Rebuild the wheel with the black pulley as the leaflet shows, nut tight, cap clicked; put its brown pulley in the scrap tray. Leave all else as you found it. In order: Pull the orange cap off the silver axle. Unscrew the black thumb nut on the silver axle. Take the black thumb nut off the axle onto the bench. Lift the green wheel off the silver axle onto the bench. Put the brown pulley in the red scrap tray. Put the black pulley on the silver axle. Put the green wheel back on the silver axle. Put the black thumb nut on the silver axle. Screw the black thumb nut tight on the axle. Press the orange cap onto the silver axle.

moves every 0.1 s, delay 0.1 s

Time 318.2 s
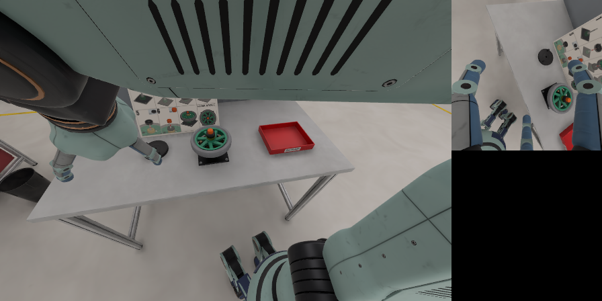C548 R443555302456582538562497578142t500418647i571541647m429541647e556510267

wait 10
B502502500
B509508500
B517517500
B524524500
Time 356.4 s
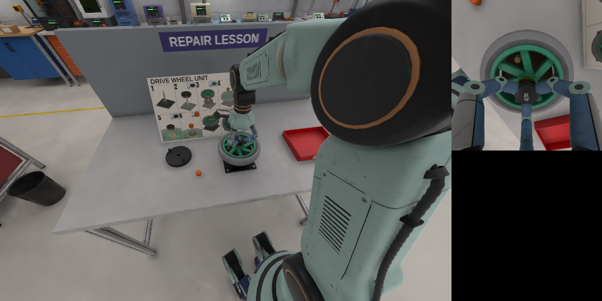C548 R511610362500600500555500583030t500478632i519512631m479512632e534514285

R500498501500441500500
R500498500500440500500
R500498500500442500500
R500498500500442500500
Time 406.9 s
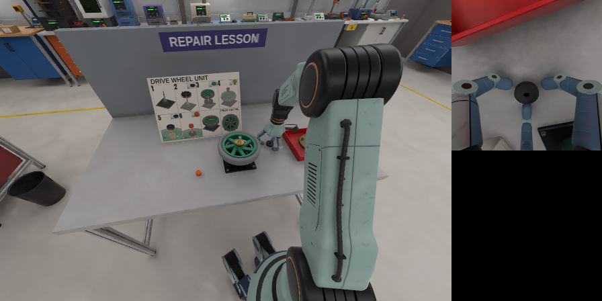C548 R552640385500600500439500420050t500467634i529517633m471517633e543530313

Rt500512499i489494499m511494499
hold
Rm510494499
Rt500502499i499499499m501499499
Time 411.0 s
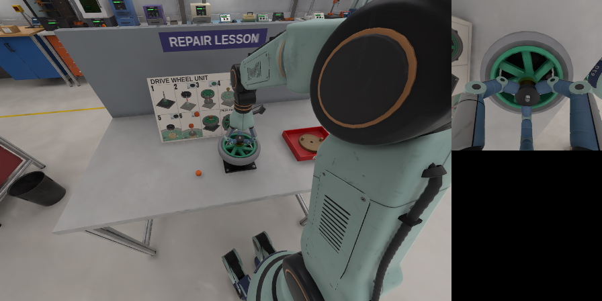C548 R511611362500600500496500400029t500479631i519512631m479512632e534515285

R501501499500557500500
R501501499500559500500
R501501499500559499500
R501501499500559499500
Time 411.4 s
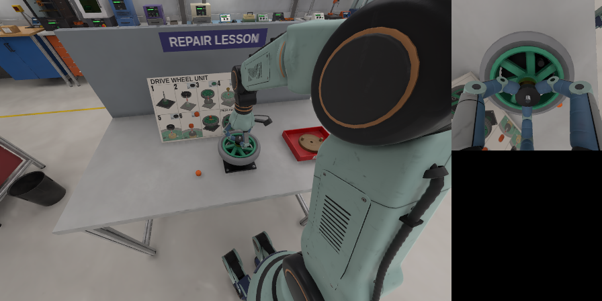C548 R512611362500600500430500428029t500479631i520512631m480513631e534515285

R500501499500560500500
R500501499500559500500
R500501499500559500500
R499501499500559500500
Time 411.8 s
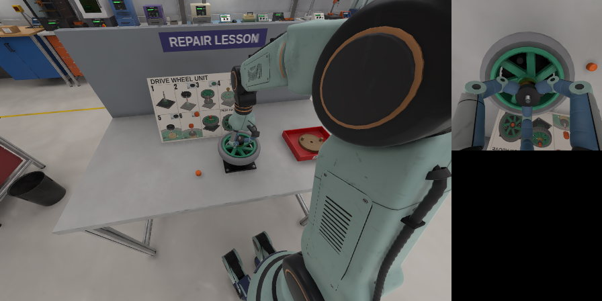C548 R512611362500600500402500520029t500479631i520512631m480513631e534514285

R499501499500559500500
R499501500500559500500
R499501500500558500500
R499501500500560500500
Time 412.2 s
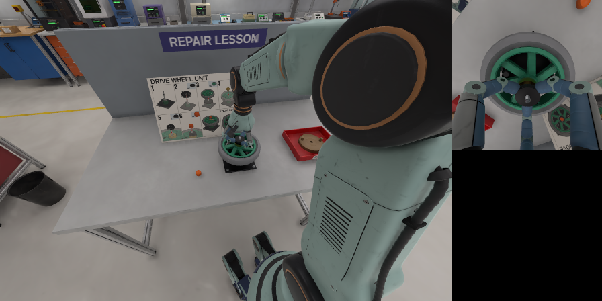C548 R511611361500600501454500589029t500479631i520512631m480513631e534514284

R499501501500559500500
R499501501500558501500
R499501501500559501500
R500501502500559500500
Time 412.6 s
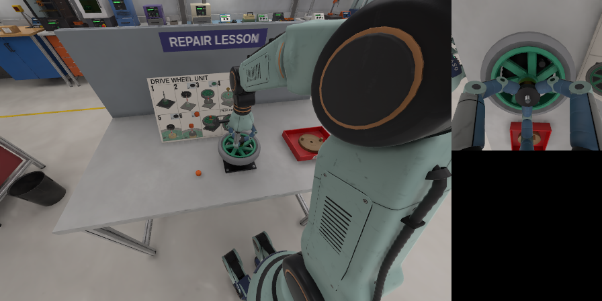C548 R511611362500600500541500591029t500479631i520512631m480513631e533514285

R500501502500558500500
R500501502500558500500
R501501502500559500500
R501501502500559500500
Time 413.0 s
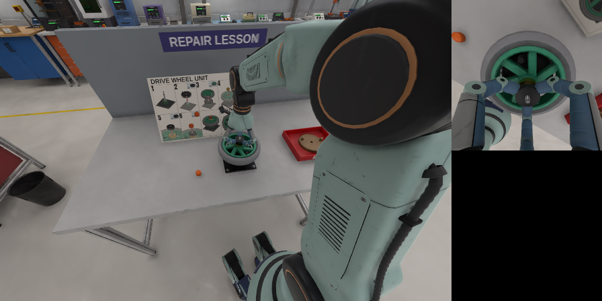C548 R511611362500600500597500526029t500479631i520512631m480512631e533515285

R501501501500559500500
R501501501500559500500i479492487m521488485
R502501501500559499500
R502501501500554499500
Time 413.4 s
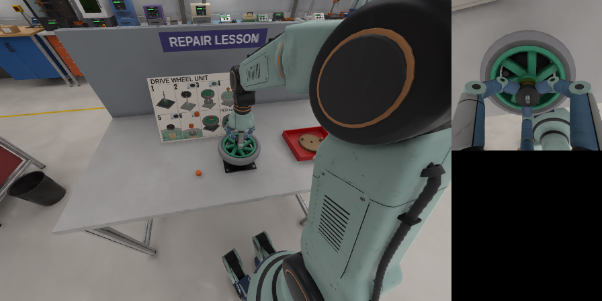C548 R511611362500600500580500441029t500479631i519512631m479513631e533515285

R501501500500533500500
R501501500500512500500
hold
hold
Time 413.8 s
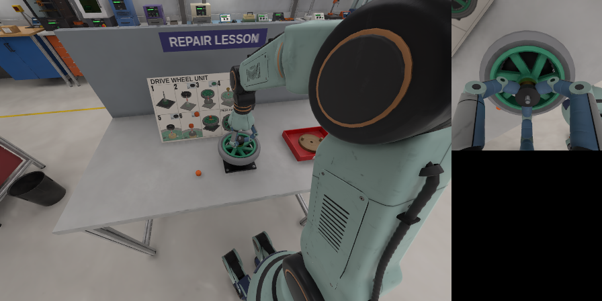C548 R511611363500600500549500413029t500480631i519513631m479512631e533515286

R501501500500499500500t500511493i484493491m517490489
R500501499500498500500t500504498i494497498m507496497
R500501498500497500500t500499500i501500500m500500501
R500501498500493500500t500497500i502501500m498501500
R500501498500473500500t500496500i504502500m497503500
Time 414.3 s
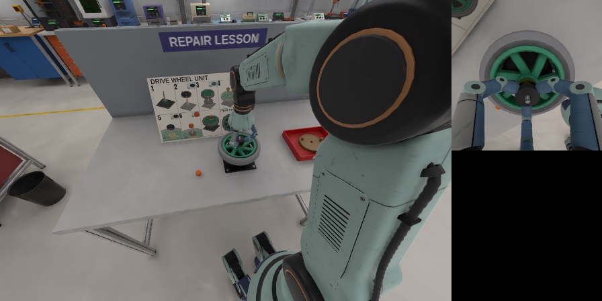C548 R511611362500600500551500414031t500478632i520513632m478512632e533515285

R500501499500452500500t500491502i506504501m494504501
R500500499500443500500t500491501i506503500m495503500
R500499500500442500500t500495500i504501500m497501500
R500499500500442500500
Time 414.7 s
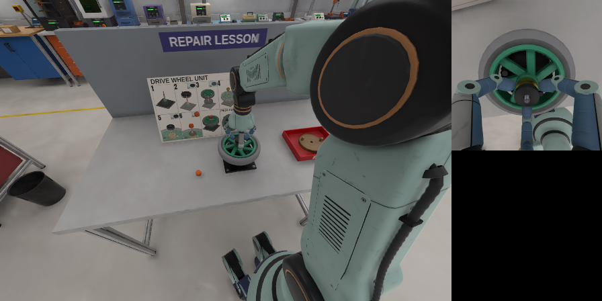C548 R511611362500600500591500458045t500469633i526516632m473516633e533515285

R500499500499442500500t500501500
R500500500499441500500
R500500501500442501500
R500499500500441501500
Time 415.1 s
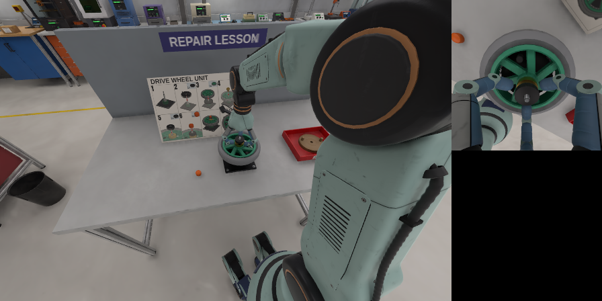C548 R511611362500600500590500544047t500468633i527516632m472516632e533515285

R501499500500441500500
R500500500500442500500
R500500500500442500500
R500500500500443500500
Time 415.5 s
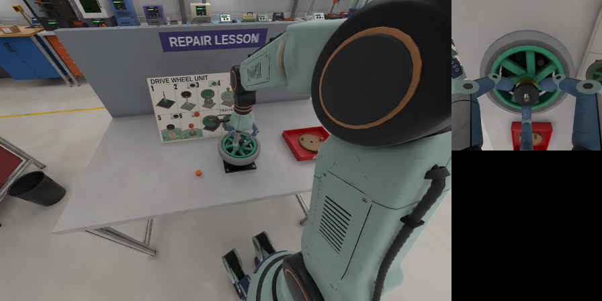C548 R511611362500600500532500595047t500468633i527516632m472516632e534514285

R500499500500441500500
R500499500500441500500
R500500500500442500500
R500500500500442500500
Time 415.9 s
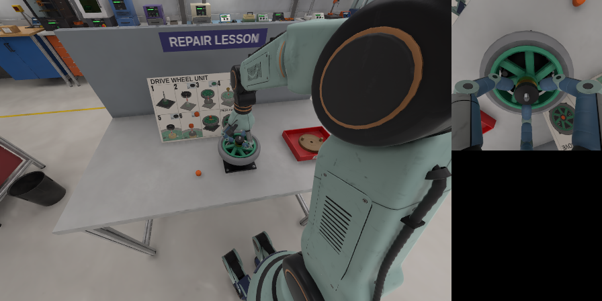C548 R511611362500600500447499585047t500468633i527516632m472516632e534514285

R500500500500442500500
R500499500500442500500
R500499500500442499500
R500500500500443499500
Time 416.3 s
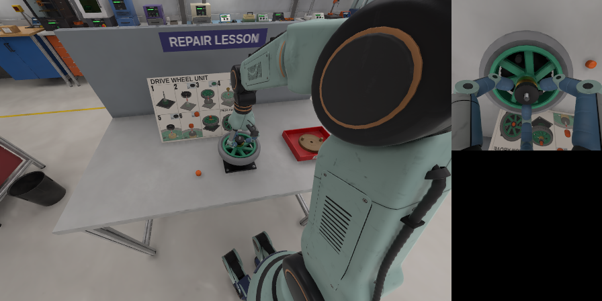C548 R511610362499600500400499501047t500468633i527516632m472516632e534514285

R500500500500442500500
R500499500500443500500
R500499500500442500500
R500500500499441500500
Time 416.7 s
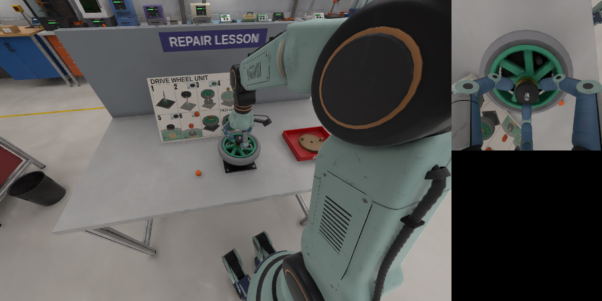C548 R511610362500600500435500424047t500468633i527516632m472516632e534514285

R500500500499446500500
R500500500500467500500
R500500500501489500500
hold
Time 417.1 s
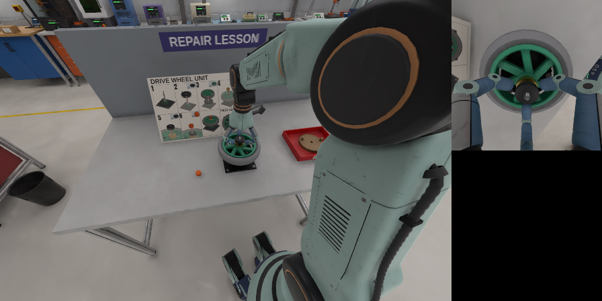C548 R511610362501600500502500400047t500468633i527516632m472516632e533515285

hold
Rt500505500i495497500m505497500
Rt500511500i490494500m510494500
Ri490494500m510494500
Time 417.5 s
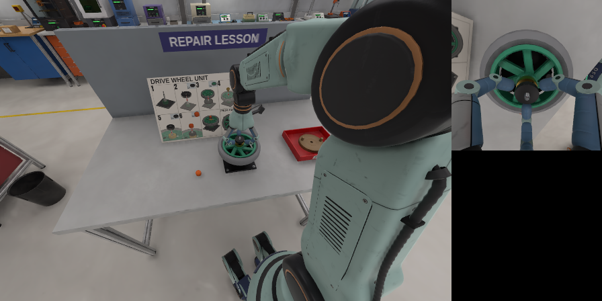C548 R511610362501600500504500400042t500471633i525514632m475514632e534514285

Rt500505500i496498500m504498500
Rt500502498i496498497m504498497
Rt500508494i488493491m512493491
Rt500514490i481489485m520489485
Rt500515490i479488484m521488484
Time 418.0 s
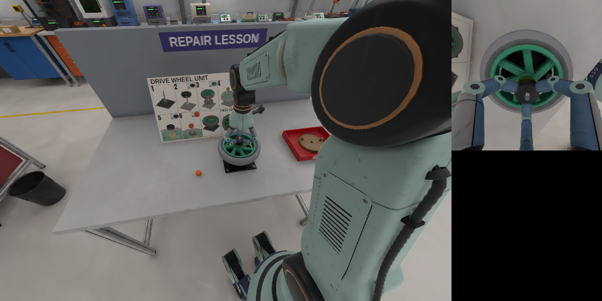C548 R511610362501600500504500400031t500476632i520512632m479512632e534514285

R500499500500504500500i480489485m520489485
R500498500500525500500t500514492m520489486
R500498500500547500500i480489486
R500499500500557500500
